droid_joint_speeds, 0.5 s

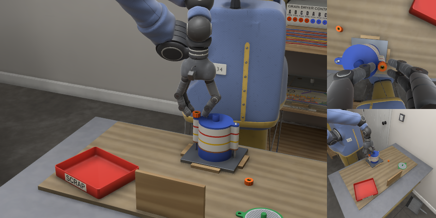R joints 145 28 -119 129 -60 37 -70, 545 -82 173, 1 0 -100, -22 -98 0, 31, tips 0 -27 177, 15 26 178, -15 26 178. Torso joints 448. Base. Camera 2094 104 874, -90 -17 -41, -18 98 -1

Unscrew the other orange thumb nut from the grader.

[-0.07, 0.03, 0.09, -0.01, -0.11, -0.01, 1.82, 0.80, 0.000, 0.000, 0.000, 0.000, 0.000, 0.000, 0.000, 0.000, 0.000, -0.001, 0.000, 0.000, 0.000]
